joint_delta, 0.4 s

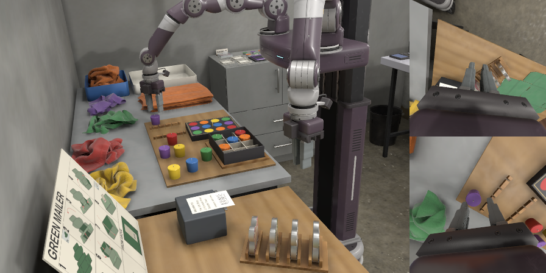R joints 8 77 2 60 1 42 -54, 578 -262 83, -1 1 -100, -71 71 1, 42. L joints 54 50 11 92 -1 27 -42, 315 542 159, 0 1 -100, -20 98 1, 16. Torso joints 832. Base. Camera 746 1337 634, -21 -89 -40, -96 26 -8

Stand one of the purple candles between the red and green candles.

R507520492474502509492500 L500500500500499500501500 B500500500
